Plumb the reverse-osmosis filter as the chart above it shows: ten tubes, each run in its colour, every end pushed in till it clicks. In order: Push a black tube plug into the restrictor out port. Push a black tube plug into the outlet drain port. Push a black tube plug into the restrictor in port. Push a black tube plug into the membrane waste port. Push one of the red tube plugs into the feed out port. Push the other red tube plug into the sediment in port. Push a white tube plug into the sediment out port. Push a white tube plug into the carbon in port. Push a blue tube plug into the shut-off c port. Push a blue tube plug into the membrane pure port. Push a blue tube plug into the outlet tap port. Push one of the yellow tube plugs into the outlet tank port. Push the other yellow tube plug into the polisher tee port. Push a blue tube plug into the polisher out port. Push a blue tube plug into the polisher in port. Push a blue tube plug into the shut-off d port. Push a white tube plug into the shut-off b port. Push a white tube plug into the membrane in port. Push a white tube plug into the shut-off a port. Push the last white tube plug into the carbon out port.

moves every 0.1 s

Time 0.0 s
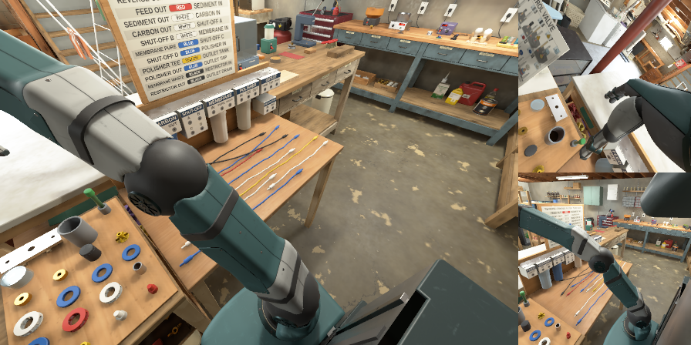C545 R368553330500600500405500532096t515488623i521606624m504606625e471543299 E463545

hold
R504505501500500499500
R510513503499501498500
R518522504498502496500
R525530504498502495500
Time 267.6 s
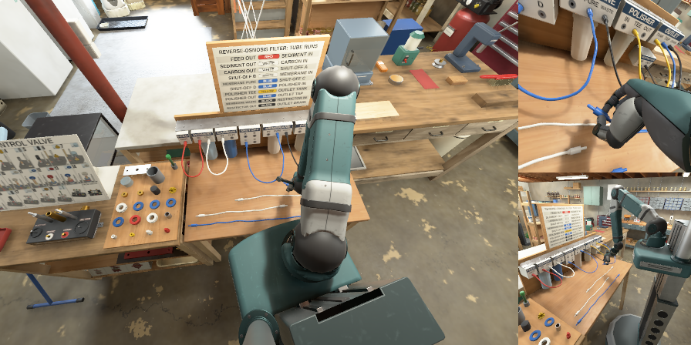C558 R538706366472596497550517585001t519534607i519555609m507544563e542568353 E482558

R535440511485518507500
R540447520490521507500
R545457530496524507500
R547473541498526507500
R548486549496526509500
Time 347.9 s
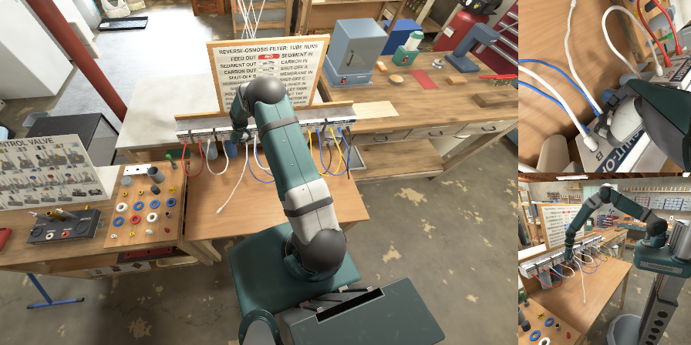C558 R485692421550578536418557490000t519537606i519553608m507544565e504571351 E482558

R498498511
R498497509
R498497509m500501499
hold
hold
R497497511
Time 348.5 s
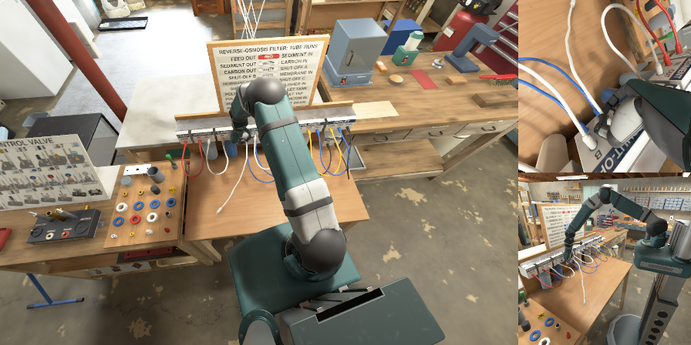C558 R485692422550578536418557490000t519537606i519553608m507545563e504572351 E482558

R497496512
hold
hold
R498497509t501516490i503485489m500500501
R499498506t500506497i501498495m500499505
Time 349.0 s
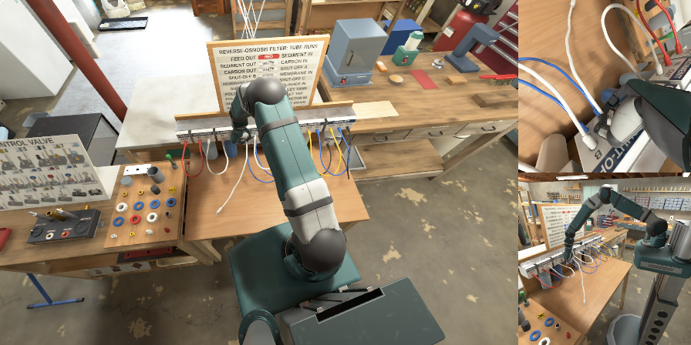C558 R485692422550578536418557490000t519537606i519553608m507545563e504572351 E482558

R500499503t498492500i498512499m500498508
R500500500t498487501i497517500m500500506
R499500498t498486502i497517500m499500506
R498498494t499490502i498510500m499500505
R495491491500499500500t500497500i500503500
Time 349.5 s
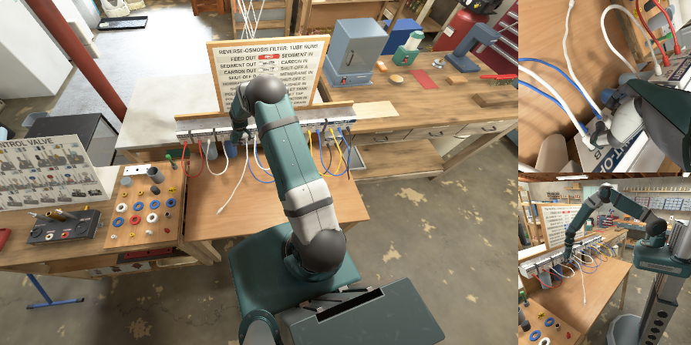C558 R484691420550578537418557490021t517522607i517572607m506543574e504571350 E482558

R492485485500498500500
R491482475i500499500
R491482465500501502500i500499500
R492484457501509505500
R494487451502518508500
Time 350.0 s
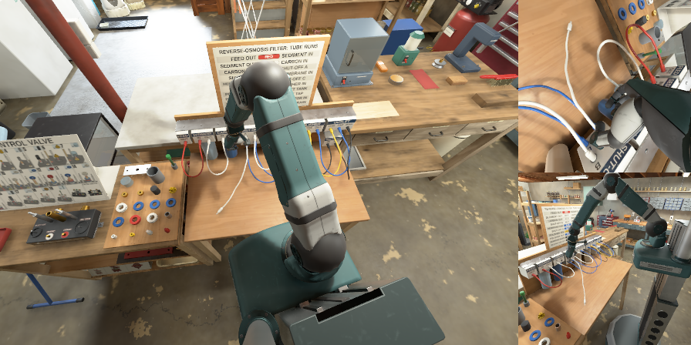C558 R480683404548580535415553497020t517523606i517571607m506543575e503558341 E482558

R493493445501524511500
R491498440501526513500
R490504438501525515500
R489510438500525516500
R487518440498524516500
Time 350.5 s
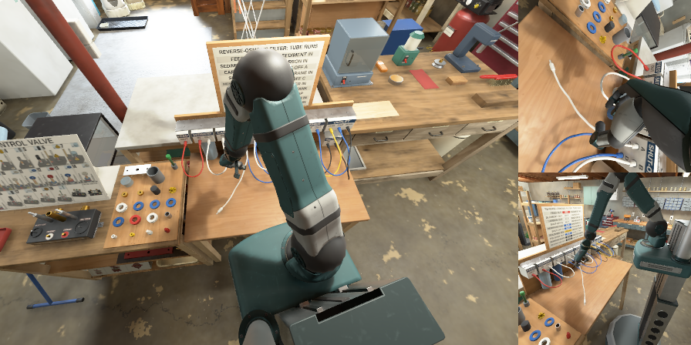C558 R475684373538591517412530537020t517523606i517571607m506543575e502547328 E482558

R485525444497523517500
R481535452496522518500
R478544462495523519500
R477551476495523519500
R477554487494523519500
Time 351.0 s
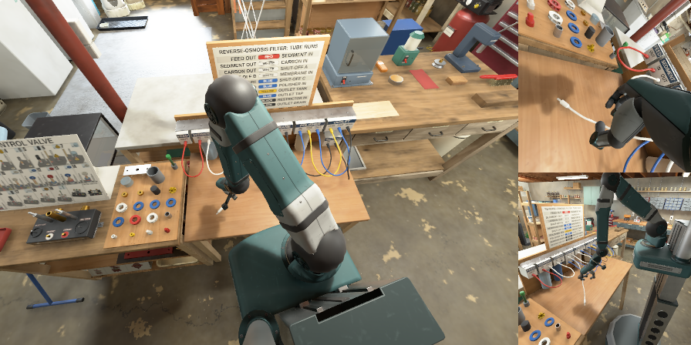C558 R465705353510599499428508569020t517523606i517571607m506543575e488560332 E482558

R479551494494522517500
R481545497494519516500
R485537498496515514500
R488531498496512511500
R490524499497507507500
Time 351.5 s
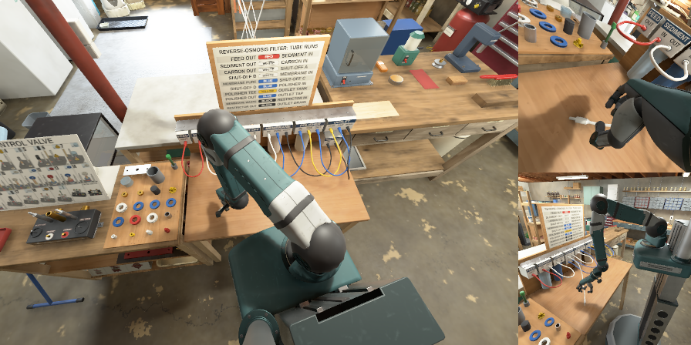C558 R456724351487599491449501586020t517523606i517571607m506543575e476585339 E482558

R492519500499503504500
R495511500500501502500
R498505500
hold
hold
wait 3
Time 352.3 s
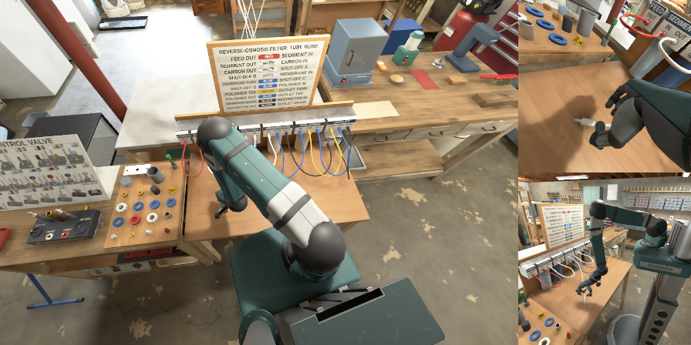C558 R454730351483598490451500587020t517523606i517571607m506543575e474591339 E482558

R499503499501496498500t500505500i500495501
R497506498503492496500
R496508497505489494500
R496510496505487493500
R497510496505486493500t500499499i501497498m500500499
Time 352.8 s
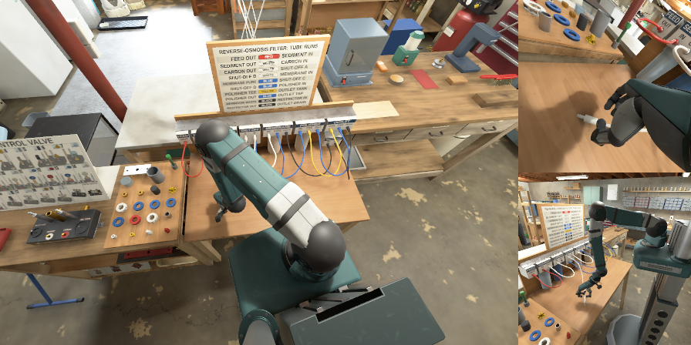C558 R453733350491599494439499579013t517528607i517567608m506543575e473593338 E482558

R497511497505488494500t500503498i501493497m501500497
R498513498503492496500t500500499i500497499m501500500
R499515499501496498500t501504499i501496499m500500498
R500510499t500499501i499503501m500500502
R500504500
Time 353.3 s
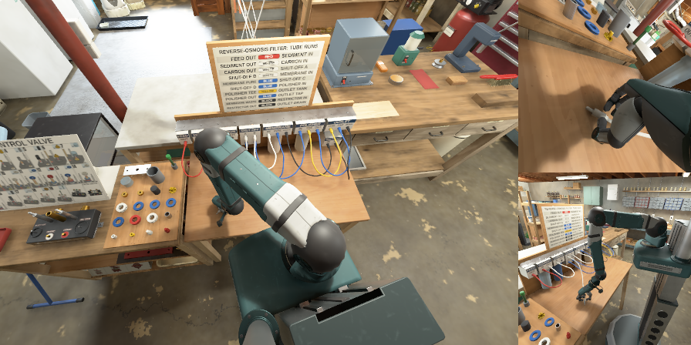C558 R452739350499600498430500571008t517530605i518562606m506543573e471599338 E482558

hold
hold
R500503500t500504501i500496501
R500505500
R500504500i501495500
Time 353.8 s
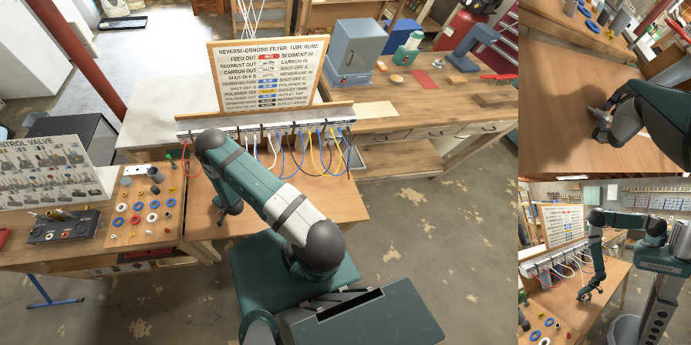C558 R452740350499600498430500571007t517531607i518562608m507543574e471600338 E482558

Rt501503500i501495500
R500500500i501495500
Ri500495500
Rt500504496i501494496m500500499
Rt501512493i502489492m500500497
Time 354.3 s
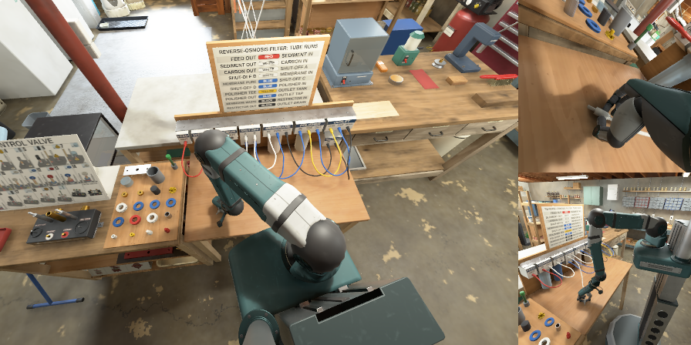C558 R452741350499600498430500571003t518532607i518557608m507543574e471600338 E482558

Rt502518489i504484488
Rt502516491i503485490m500500497
Rt502518491i504484491m500500497
Rm500500497
Rm500500497
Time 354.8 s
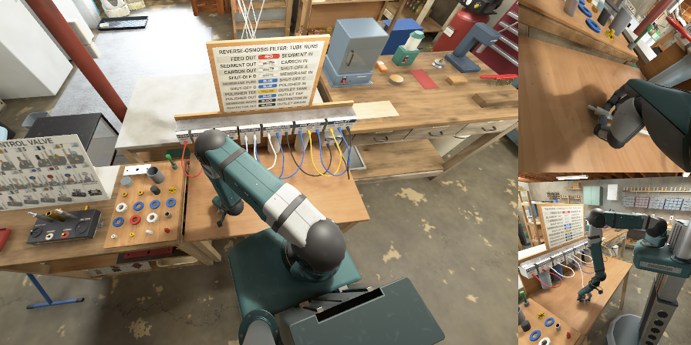C558 R452741350499600498430500571000t518535605i519557607m507543569e471600338 E482558

R500492500i504483489m500500497
R501481500500501500500
R503474500497505502500m500500497
R505471500494510503500
R508467499490515504500
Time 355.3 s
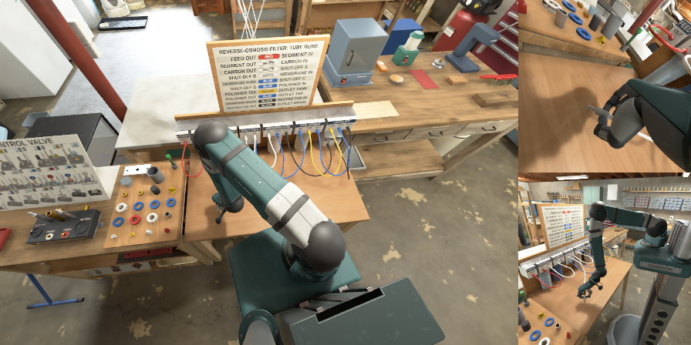C558 R453731350496600495435501576000t518535606i519556607m507543565e472591337 E482558

R512463497488519505500m500501498
R517458496487523506500
R520453495486526506500
R521449495485527506500
R522449494485528506500
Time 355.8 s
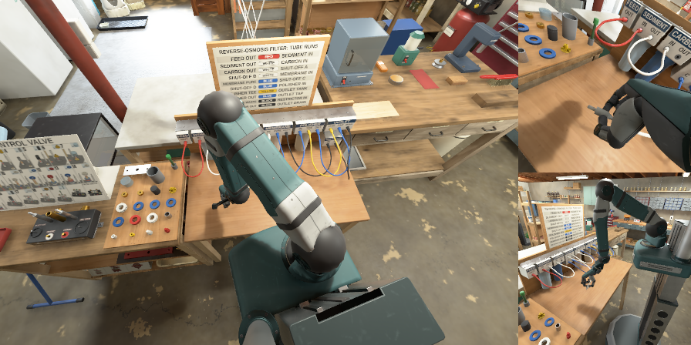C558 R461709346479595477470516594001t518535606i519556607m507544563e483567334 E482558

R522449496486529506500
R522450499487530506500
R519455509487530506500
R515462521488531505500
R510475535489531505500
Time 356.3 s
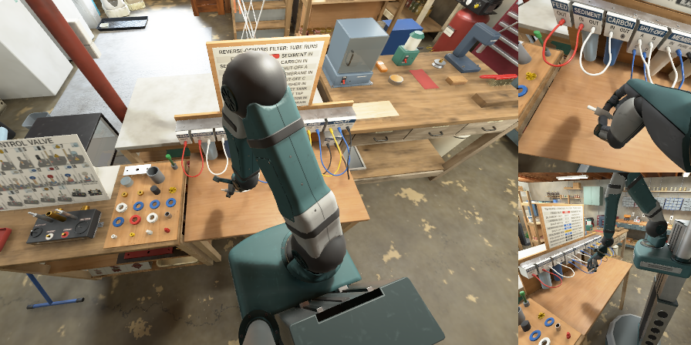C558 R469685349455586474518537591001t517535606i519556607m507544563e500544323 E482558

R505488545489531505500
R502499551489531505500
R500504554490531505500
R500506554490531505500
R500507554491531504500
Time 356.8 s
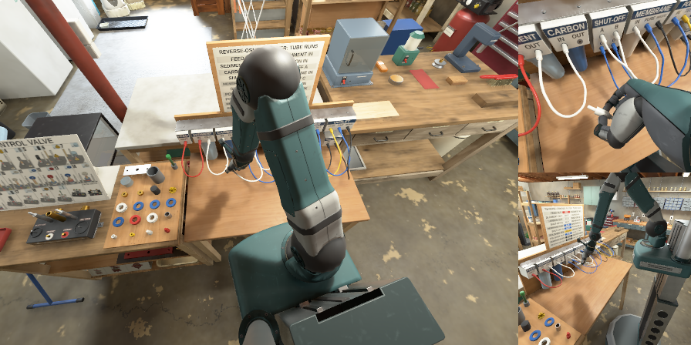C558 R469683374437577489558555560001t517535606i519556607m507544563e504546329 E482558

R499508554491530504500
R498510552492530504500
R498511548493528503500
R497512542494524503500
R497511536495520502500
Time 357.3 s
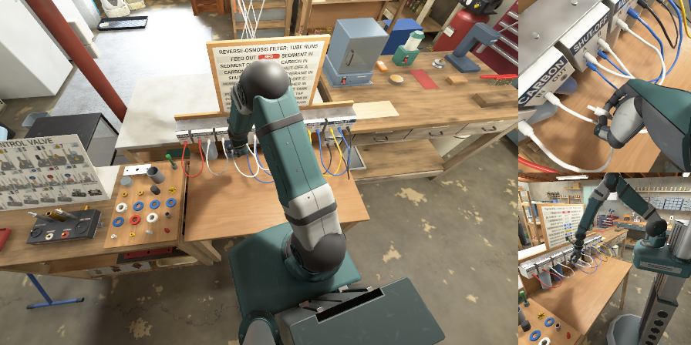C558 R467688400433573512574565517001t517535606i519556607m507544563e503558340 E482558

R498510530496517502500
R499509525497511501500
R499508520499505500500
R499505513
R499502507
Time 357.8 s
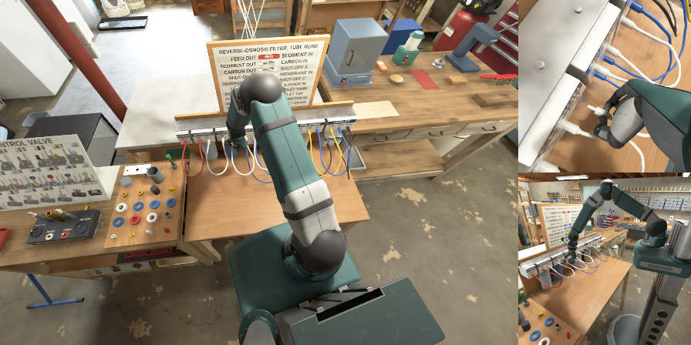C558 R466692412434573520574567501001t517535606i519556607m507544563e502567346 E482558

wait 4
R500500500
hold
hold
R500500503501501501500
R500500506502502501500
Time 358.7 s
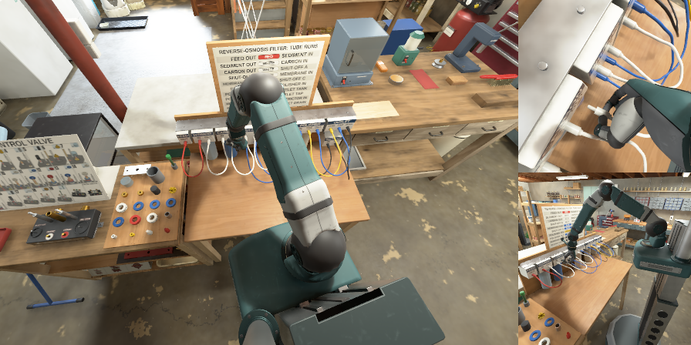C558 R466692413434572521574567502001t517535606i519556607m507544563e502568347 E482558

R500500508503502502500
R501500508
R500500508502501501500
R500499508
R499500508
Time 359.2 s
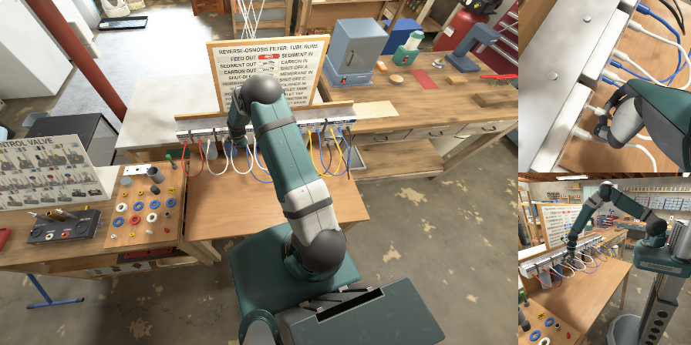C558 R466692417433570525573568503001t517535606i519556607m507544563e502569348 E482558

R499500507
R500500505
hold
hold
hold
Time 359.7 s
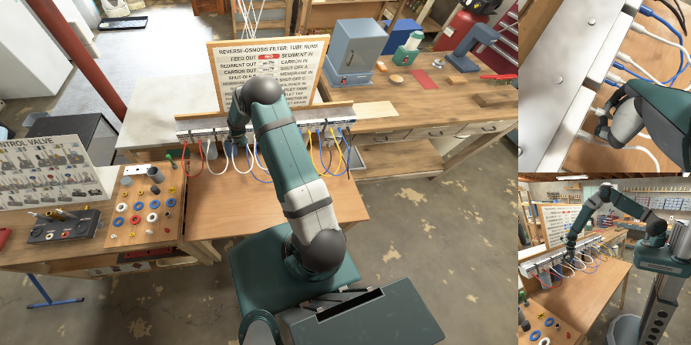C558 R466693419433570525573568503001t516535606i519557607m507544563e502570349 E482558

R500499504500501500500
R500499507
R499499509
R498499508
R497498509
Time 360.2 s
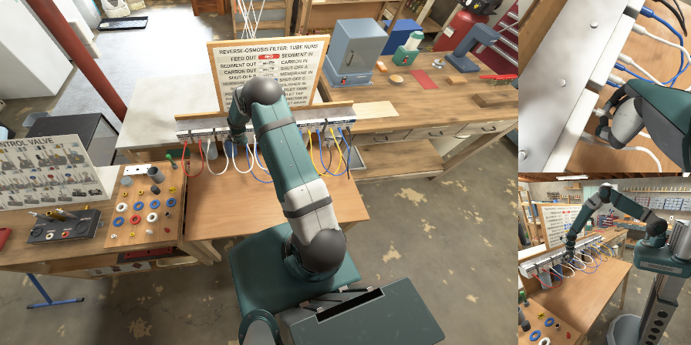C558 R466692421434570525573568502001t515535606i519557607m507544563e502571350 E482558

R496497511
R496497513
R496497513
hold
hold
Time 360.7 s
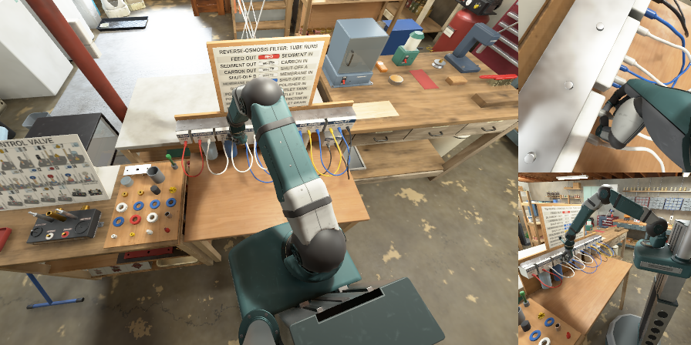C558 R465692423434570525573568501000t515535605i519557607m507544563e502572350 E482558

R497497508
hold
Rt504513493i503487492m500501499
R498498506t501505498i501495498m500501500
R499499504t500499500i500501500m500499500
R500500502t500496502i500502500m500499501
R501501499t501494501i500504499
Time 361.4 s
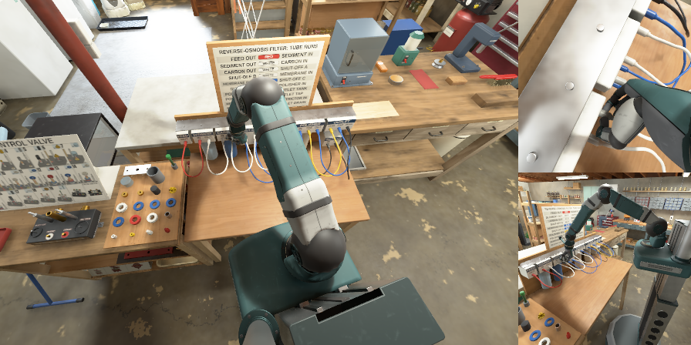C558 R465692423434570526573569502003t514533606i518559608m507544563e502572350 E482558

R502500497t501487500i498515499m500499505
R504498496t502489498i498517499m500500506
R509492492499501500500t502493499i498517499m500500506
R515486487t501499500i498512499m500500506
R518480479500499500500t501500501i499509500
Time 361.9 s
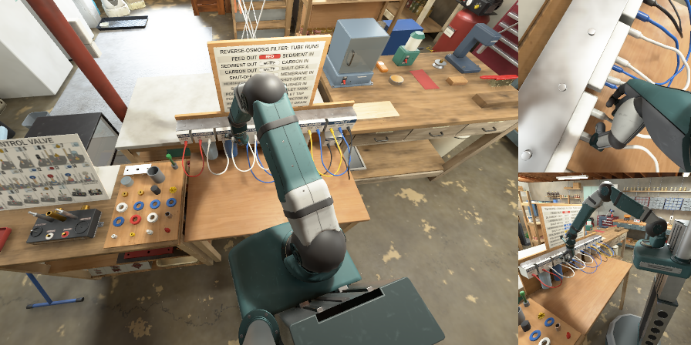C558 R468689420434570527573568501023t516521606i517575606m507543571e504567348 E482558

R518476470502495499500m499500503
R519473463504488498500i499505500
R518473461506481496500i500501501m500500501
R518474459508475495500i501494501
R521473455510472493500i501493501
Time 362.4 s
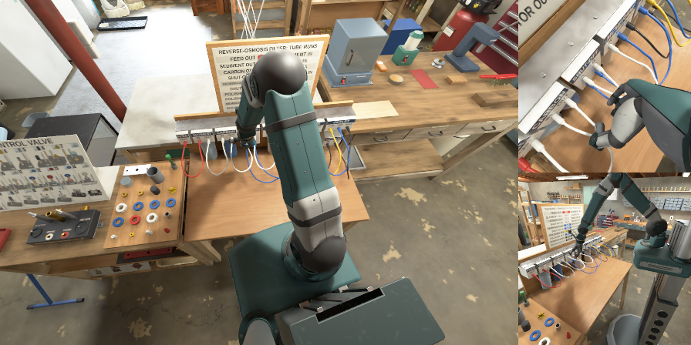C558 R476677401432571516572564525025t517521606i516578607m506543574e510550335 E482558

R528472453511471492500
R533473453511473491500i500497500
R537477459510476490500
R536480464509479490500
R532483470507483491500
